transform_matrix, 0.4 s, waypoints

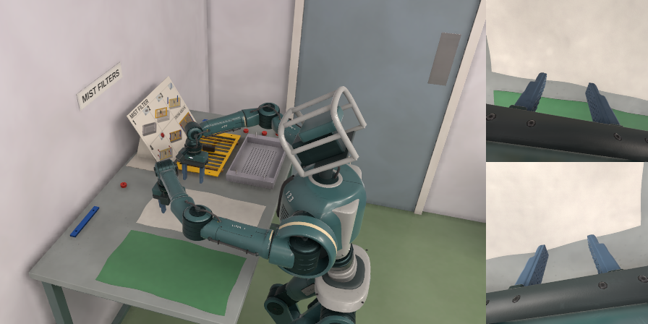R 557 -235 83, 1 11 -99, 100 -3 0, 60. L 560 -32 74, -1 -11 -99, -100 3 1, 60. Base. Camera -14 1104 1171, 22 -79 -57, -96 -28 2
right matrix: 0.027 1.000 0.006 0.557 0.993 -0.028 0.113 -0.235 0.113 0.003 -0.994 0.083; gripper: 0.060
left matrix: -0.029 -1.000 -0.009 0.560 -0.994 0.029 -0.107 -0.032 0.108 0.006 -0.994 0.074; gripper: 0.060
base: 0.000 0.000 0.000

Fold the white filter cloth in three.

right matrix: 0.027 1.000 0.008 0.565 0.993 -0.027 0.112 -0.235 0.112 0.005 -0.994 0.025
left matrix: -0.028 -1.000 -0.007 0.568 -0.994 0.029 -0.108 -0.031 0.108 0.004 -0.994 0.016
